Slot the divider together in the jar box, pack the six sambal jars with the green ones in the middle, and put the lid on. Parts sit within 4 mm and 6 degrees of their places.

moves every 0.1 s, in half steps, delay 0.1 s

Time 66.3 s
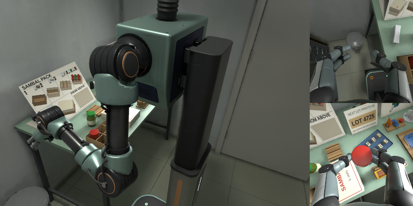C532 R463657566452577543566499575040t500472645i512528646m488529646e568622518 L390665427454582535561500579050t500534645i512467647m488467647e480632360

R501498426498460500500
R501500426498460498500
R502502428500462498500
R500502430500462500500
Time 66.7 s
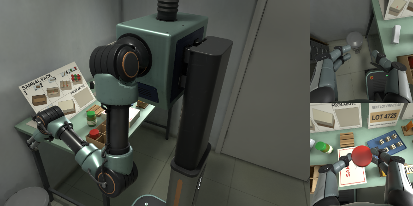C532 R463658550443577527542499591040t500472645i512528646m488529646e574621515 L390665427454582535561500579050t500534645i512467647m488467647e480632361

R500504430498462500500
R500504428498460500500
R502504428500460500500
R502504428500462500500
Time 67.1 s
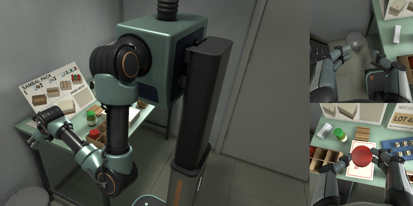C532 R463659534438578509514499599040t500472645i512528646m488529646e576622509 L390665427454582535561500579050t500534645i512467647m488467647e480632361

R500506430500462500500
R500508430500462500500
R500510430500460500500
R500510430500460498500
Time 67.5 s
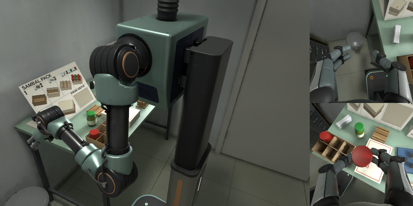C532 R462661519437578492485499599040t500472645i512528646m488529646e574625499 L390665427454582535561500579050t500534645i512467647m488467647e480632361

R498510432498462498500
R498508432498464500500
R499506440500468500500
R500506450500472500500
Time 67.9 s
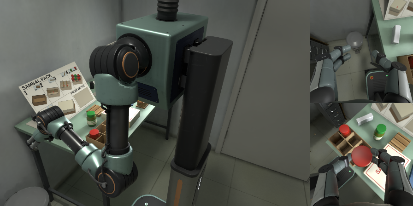C532 R462664504443578475459499591040t500472645i512528646m488529646e567630485 L390665427454582535561500579050t500534645i512467647m488467647e480632361

R501504462500478500500
R502502474500486500500
R503500488500494500500
R502500496
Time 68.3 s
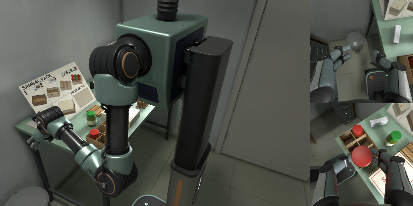C532 R462665496447578468447499585040t500472645i512528646m488529646e563631479 L390665427454582535561500579050t500534645i512467647m488467647e480632361

hold
hold
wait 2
R502498500
R504498502
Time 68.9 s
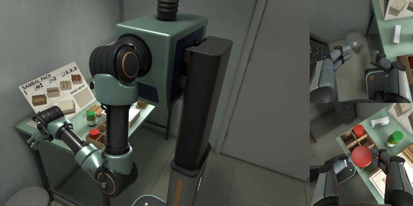C532 R462665496447578467447499585040t500472645i512528646m488529646e563631479 L390665427454582535561500579050t500534645i512467647m488467647e480632361

hold
hold
hold
hold
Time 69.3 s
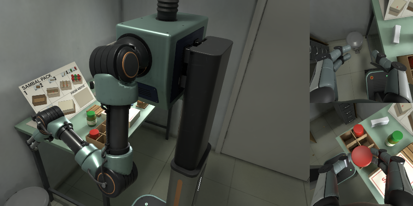C532 R462665496447578467447499585040t500472645i512528646m488529646e563631480 L390665427454582535561500579050t500534645i512467647m488467647e480632361

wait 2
R500516496502498496500
R499534494503498494500i500480494m500481495
R498540496
R500538500
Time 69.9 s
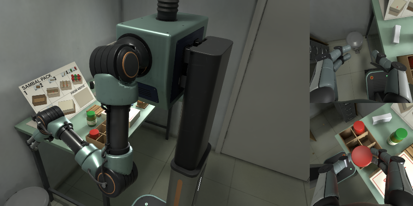C532 R461671496449580468446499584040t500472645i512528646m488529646e561631477 L390665427454582535561500579050t500534645i512467647m488467647e480632361

R502542500502500500500
R502548500
R502554498
R502556498
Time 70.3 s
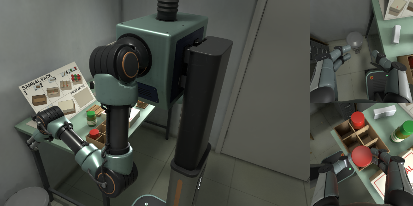C532 R461682496449580468446499584040t500472645i512528646m488529646e561631476 L390665427454582535561500579050t500534645i512467647m488467647e480632361

R502544500
R502530500
R502514500
hold
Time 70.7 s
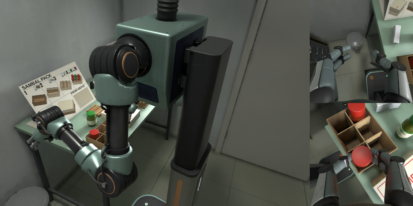C532 R461690496449580468446499584040t500472645i512528646m488529646e560631476 L390665427454582535561500579050t500534645i512467647m488467647e480632361

R502498500
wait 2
Rt500512497i500490497m500490498
R502498500t500499500i500499500m500499500
Rt500498500i500501500m500501500
Rt500498500i500503500m500503500
Rt500498500i500504500m500504500
Ri500503500
Rm500501500
Rt500499500
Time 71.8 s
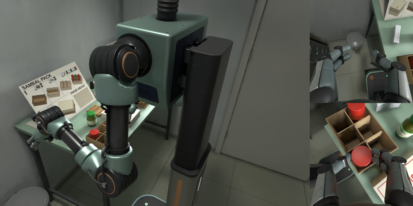C532 R461689496449580468446499584048t500468645i512532647m488533646e560631476 L390665427454582535561500579050t500534645i512467647m488467647e480632361

R502490500t500499500
R502472500
R502452498t500499500
R502440498t500499500
R500442498
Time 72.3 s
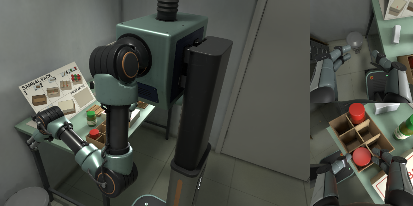C532 R462682496449580469446499584049t500467645i512532647m488533646e561631475 L390665427454582535561500579050t500534645i512467647m488467647e480632361

R500452500
R500470500
R502486500
hold
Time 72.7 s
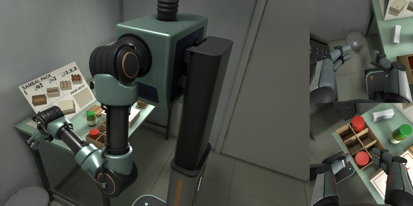C532 R461674496449580469446499584049t500466645i512532647m488533646e561631476 L390665427454582535561500579050t500534645i512467647m488467647e480632361

hold
hold
B500497500
B499486500
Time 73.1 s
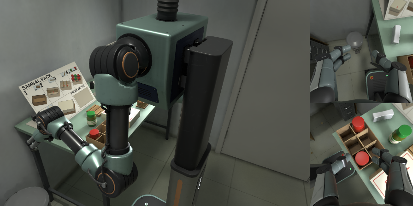C532 R462674496449580468446499584049t500466645i512532647m488533646e561631476 L390665427455582535561500579050t500534645i512467647m488467647e480632361

B499472500
B499459500
B498448500
B497442500
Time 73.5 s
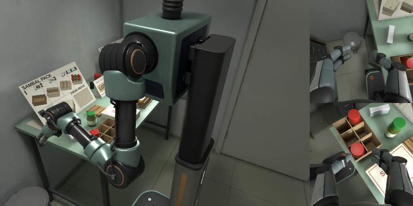C532 R470674509449580469446499584049t500466645i512532647m488533646e570631490 L398665441455582535561500579050t500534645i512467647m488467647e489632375

B498440500
B498443500
B498448500
B498458500
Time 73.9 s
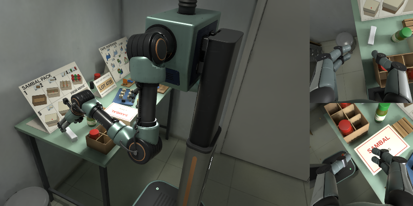C532 R482674529449580468446499584049t500466645i512532647m488533646e580631506 L411665460454582535561501579050t500534645i512467647m488467647e499632391

B499470500
B500484500
hold
hold
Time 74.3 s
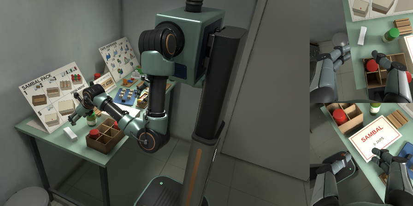C532 R488674539449580468446499584049t500466645i512532647m488533646e587631518 L417665470454582534561501579050t500534645i512467647m488467647e506632403

hold
hold
hold
hold
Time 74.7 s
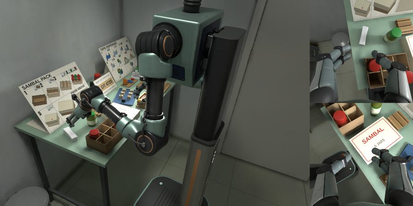C532 R487674537449580468446499584049t500466645i512532647m488533646e587631518 L416665469455582535561500579050t500534645i512467647m488467647e506632402

hold
hold
R502498500500502500500t500499500i500501500m500501500
R509496515500508500500t500496500i500505500m500504500
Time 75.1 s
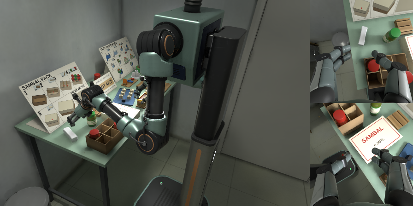C532 R488674538449580469446499584050t500466645i512533646m488533646e587631518 L416665469455582535561500579050t500534645i512467647m488467647e506632403

R515494533500516500500
R525494554500526500500
R530494567500534500500
R532492571500536500500t500499500
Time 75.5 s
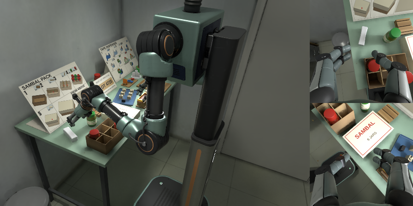C532 R492673549445580478462499593057t500463645i512537646m488536646e597628530 L416665469454582535561500579050t500534645i512467647m488467647e506632403

R530492573500538500500
R530494571500538500500
R530494571502538500500
R532494573502538500500
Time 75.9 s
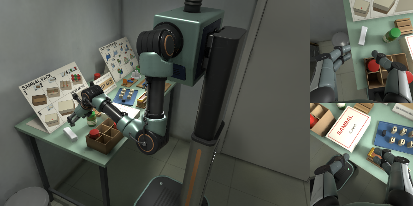C532 R498672565441581494489499599058t500462645i512537646m488536646e609618548 L416665469454582535561500579050t500534645i512467647m488467647e506632403

R530494571500536500500
R530496571500536500500
R530496571500538500500
R530496573500538500500
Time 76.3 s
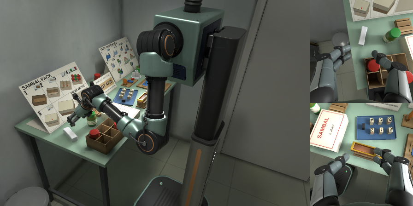C532 R505671581442581510516500599058t500462645i512537646m488536646e615605564 L416665469454582535561500579050t500534645i512467647m488467647e506632403

R530496573500538498500
R532498573500538498500
R531498575500538498500
R531498575500538498500
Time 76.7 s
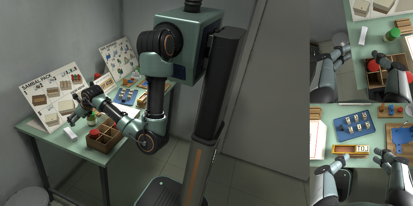C532 R511671598447581525542500591058t500462645i512537646m488536646e615593577 L416665469454582535561500579050t500534645i512467647m488467647e506632403

R533498575500538498500
R534500573500538498500
R533502575498538498500
R533500577498538498500
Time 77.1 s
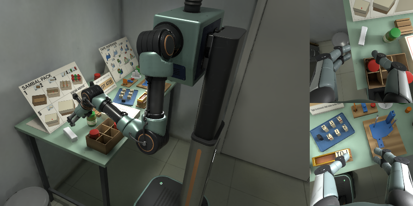C532 R519671615458583537566500575058t500462645i512537646m488536646e612584585 L416665469454582535561500579050t500534645i512467647m488467647e506632403

R533500577498538498500
R533502577498538498500
R535502579498536498500
R537502580498536498500
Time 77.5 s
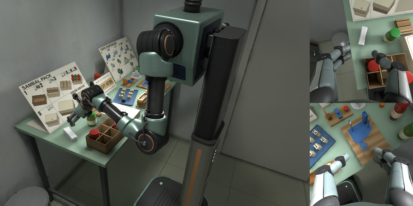C532 R526672632471584546584500554058t500462645i512537646m488536646e610582589 L416665469454582535561500579050t500534645i512467647m488467647e506632403

R537504578498536498500
R537504582498538498500
R537504582498536498500
R539506582498536500500
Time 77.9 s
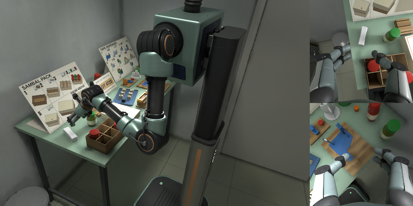C532 R535673650485585550595500530058t500462645i512537646m488536646e607588588 L416665469454582535561500579050t500534645i512467647m488467647e506632403

R541508586496538500500
R542508588496538500500
R542508588496536498500
R541506582498534498500
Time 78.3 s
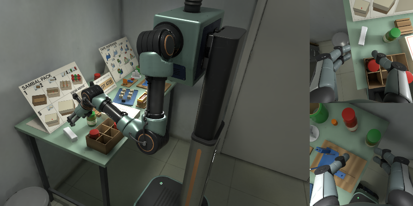C532 R544676670499587548600500503058t500462645i512537646m488536646e597598588 L416665469454582535561500579050t500534645i512467647m488467647e506632403

R538506574498532500500
R529504557498524500500
R521502538500516500500
R513498517
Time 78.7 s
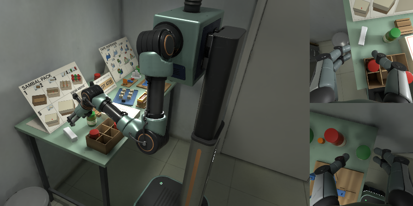C532 R550678683507589545599500484058t500462645i512537646m488536646e585602590 L416665469454582535561500579050t500534645i512467647m488467647e506632403

R506496505
hold
hold
hold
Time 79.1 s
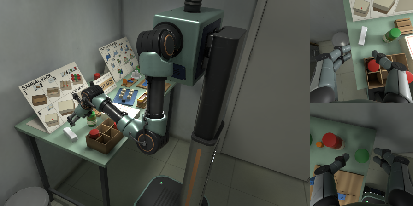C532 R551678683508588546599500483058t500462645i512537646m488536646e584602590 L416665469454582535561500579050t500534645i512467647m488467647e506632402

hold
R500496496
hold
R500496496
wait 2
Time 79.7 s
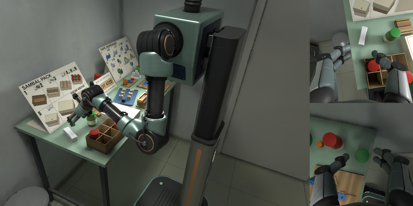C532 R551678683508588546599500483058t500462645i512537646m488536646e585602590 L416665469454582535561500579050t500534645i512467647m488467647e506632403

R500496498
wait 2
R502514498
R502532498500502500500
R500542496
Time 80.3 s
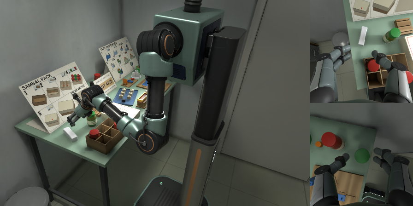C532 R551681683508588546598500483058t500462645i512537646m488536646e582604590 L416665469454582535561500579050t500534645i512467647m488467647e506632403

R500544498
R502536498
R500522496
R500510496
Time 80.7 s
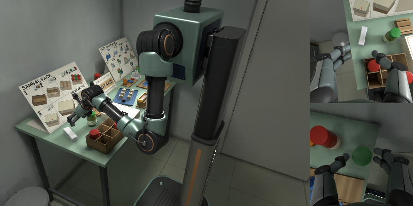C532 R551689683508588546598500482058t500462645i512537646m488536646e576607589 L416665469454582535561500579050t500534645i512467647m488467647e506632403

R500502496
hold
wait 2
Rt500505500i500495500m500495500
hold
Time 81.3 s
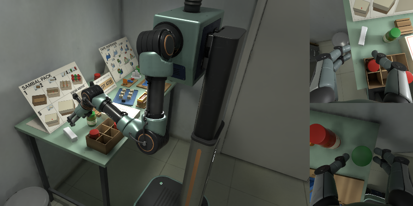C532 R551690683508588546598500482057t500463645i512537646m488536646e576608589 L416665469454582535561500579050t500534645i512467647m488467647e506632403

Rt500505500i500495500
Rt500505500i500495500m500495500
Rt500505500i500495500m500495500
Rt500505500i500495500
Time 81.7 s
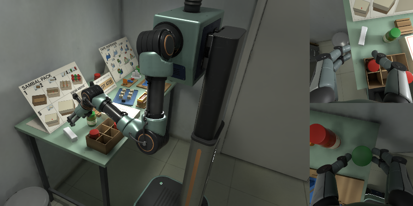C532 R551690683508588546598500482046t500468645i512531647m488531646e576608589 L416665469454582535561500579050t500534645i512467647m488467647e506632403

Rt500505500i500495500m500501500
Rt500504499i500497499m500497499
Rt500513497i500491498m500490498
R502498498t500521493i500484496m500482496
Rt500524491i500482495m500481495
Rt500524491i500481495m500480495
hold
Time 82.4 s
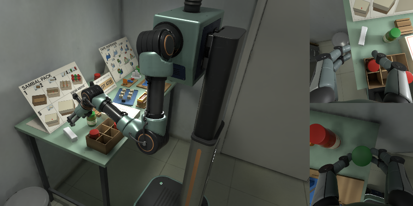C532 R551690683508588546598500482039t500472645i512528646m488529646e575608589 L416665469454582535561500579050t500534645i512467647m488467647e506632403

hold
R500486498
R500466498
R502442498
R502422498
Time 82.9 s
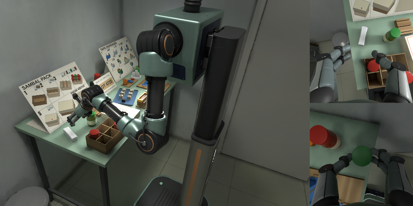C532 R551687683508588546598500482039t500472645i512528646m488529646e578607589 L416665469454582535561500579050t500534645i512467647m488467647e506632403

R495418488
R485430469
R478430458500498500500
R475416460500496500500
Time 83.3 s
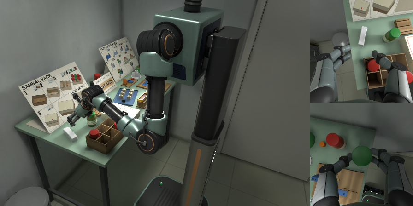C532 R549671679508588546598500483039t500472645i512528646m488529646e592597591 L416665469454582535561500579050t500534645i512467647m488467647e506632402

R464422455498486500500
R445448441498474500500
R434472430500468500500
R432482426500464500500
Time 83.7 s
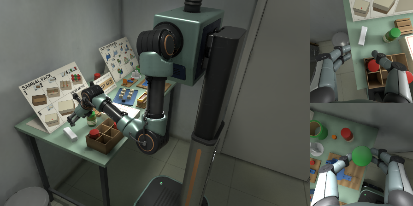C532 R539658669502588547600499496039t500472645i512528646m488528646e599585594 L416665469454582535561500579050t500534645i512467647m488467647e506632403

R434486424500464500500
R437488420500464500500
R439490414500464502500
R443492413500464502500
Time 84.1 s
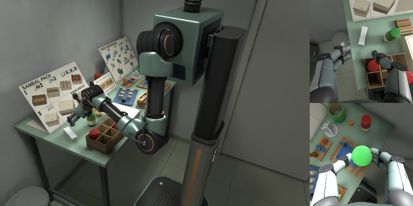C532 R524656652490588547597499523039t500472645i512528646m488528646e601584593 L416665469454582535561500579050t500534645i512467647m488467647e506632403

R448494411500464500500
R448498407498464500500
R452500407498464500500
R458502412500464500500
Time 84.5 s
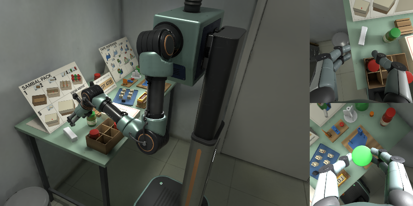C532 R512655633478588542588499548039t500472645i512528646m488528646e601593589 L416665469454582535561500579050t500534645i512467647m488467647e506632403

R463504418500468500500
R470504431498474500500
R477502446498480502500
R483502460500484502500
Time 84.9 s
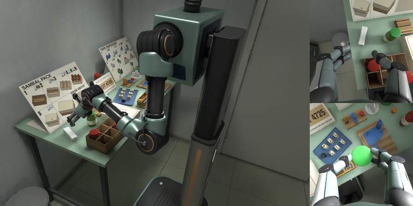C532 R504657617470588535575499566039t500472645i512528646m488528646e600604581 L416665469454582535561500579050t500534645i512467647m488467647e506632403

R490500475500490500500
hold
hold
R502498498
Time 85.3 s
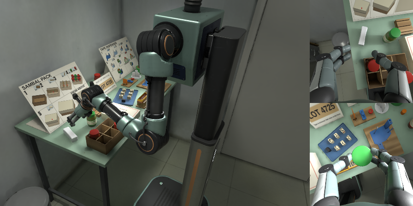C532 R502657613467588533571500571039t500472645i512528646m488528646e600606579 L416665469454582535561500579050t500534645i512467647m488467647e506632403

hold
B500501503
B501503513
B501507528
B501511542
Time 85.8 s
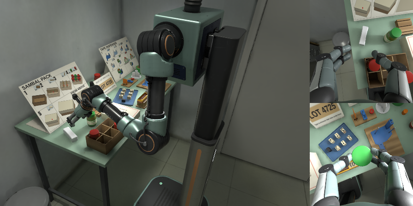C532 R498657612466588532569500572039t500472645i512528646m488528646e594606580 L416665465453582533559501581050t500534645i512467647m488467647e508632400

B501514553
B502517562
B502518568
B502519573
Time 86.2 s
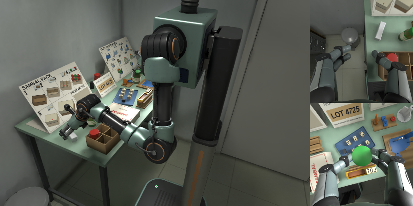C532 R471657595461588526556500583039t500472645i512528646m488528646e570606580 L414665437449582525545500589050t500534645i512467647m488467647e517632388

B502519574
B502518570
B501517564
B501515555
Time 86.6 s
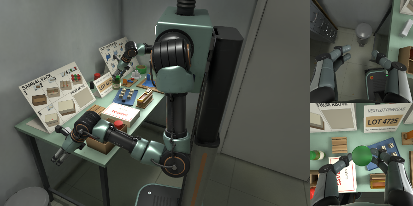C532 R441657569457588518537499593039t500472645i512528646m488528646e541606576 L420665402444582514524500597050t500534645i512467647m488467647e530632376

B501512545
B501508532
B501504518
hold
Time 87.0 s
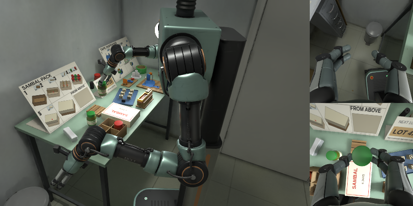C532 R428657551455588513525499597039t500472645i512528646m488528646e529606571 L426665383443582507513500599050t500534645i512467647m488467647e538632372

hold
hold
hold
hold
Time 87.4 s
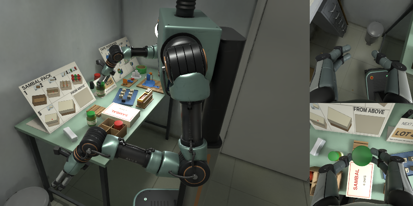C532 R427657552455588512525500597039t500472645i512528646m488528646e528606572 L426665384443582507512500599050t500534645i512467647m488467647e538632372

hold
hold
hold
R505496486500494500500
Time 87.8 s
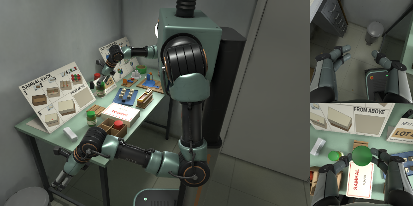C532 R427657551455588512525500597039t500472645i512528646m488528646e528606571 L426665383443582507512500599050t500534645i512467647m488467647e537632372

R509496469500486500500
R512498451500476500500
R513498441500470500500
R514498433500466500500
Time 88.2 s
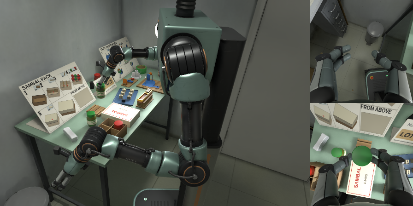C532 R429657544454589506512500599039t500472645i512528646m488528646e530611567 L426665383443582507512500599050t500534645i512467647m488467647e537632372

R514500429500466500500
R515500427500464500500
R515502427500464498500
R516502427500464498500
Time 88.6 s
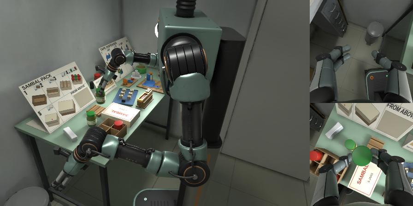C532 R431658528454589494486499599039t500472645i512528646m488528646e533621555 L426665383443582507512500599050t500534645i512467647m488467647e537632372

R516504427500464500500
R514504431500464500500
R514506429500464500500
R514506429500464498500
